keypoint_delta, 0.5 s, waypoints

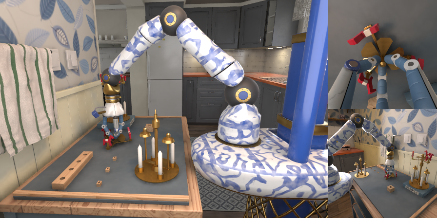R -218 319 803, -1 100 0, -42 -1 91, 9, tips 0 -12 147, 12 6 147, -10 5 147. Camera 1191, 0 25 97, 100 1 0

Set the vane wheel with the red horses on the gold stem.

R500486500497499507504499492t500515492i480489487m521488486
